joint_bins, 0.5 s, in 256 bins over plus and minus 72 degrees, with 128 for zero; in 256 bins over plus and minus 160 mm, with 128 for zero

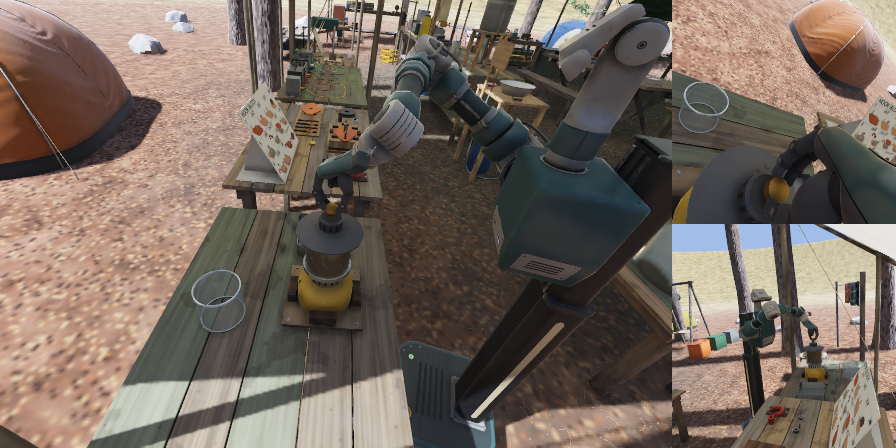R joints 121 10 -100 107 -97 88 -75, 472 101 1062, -1 -2 -100, 98 -18 0, 20, tips 16 28 124, 24 63 125, 6 63 125, -10 42 56, -22 42 51. Torso joints 640. Camera 329 628 1441, 19 -76 -62, -95 -30 8

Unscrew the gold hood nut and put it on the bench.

113 152 139 132 134 86 30 15 127 128 128 128 128 128 128 128 128 127 129 127 128 128 128 128
